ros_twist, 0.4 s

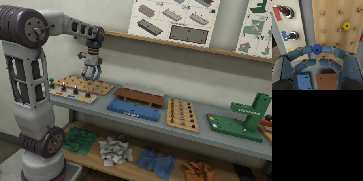R 624 -39 64, 0 0 -100, 100 -5 0, 19, tips 18 -18 131, 18 17 131, -18 12 129, -18 -12 129. Base. Camera -172 -417 379, 92 14 -36, 21 -97 15

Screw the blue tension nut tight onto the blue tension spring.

twist: {linear: {x: -0.071, y: 0.041, z: 0.002}, angular: {x: 0.00, y: -0.01, z: 1.48}}
gripper: {position: 0.004}
thumb: {thumb_x: 0.000, thumb_y: 0.000, thumb_z: 0.000}
index: {index_x: 0.000, index_y: 0.003, index_z: 0.000}
middle: {middle_x: 0.000, middle_y: -0.002, middle_z: 0.000}
ring: {ring_x: 0.000, ring_y: 0.003, ring_z: -0.001}
cmd_vel: {linear: {x: 0.000, y: 0.000}, angular: {z: 0.000}}
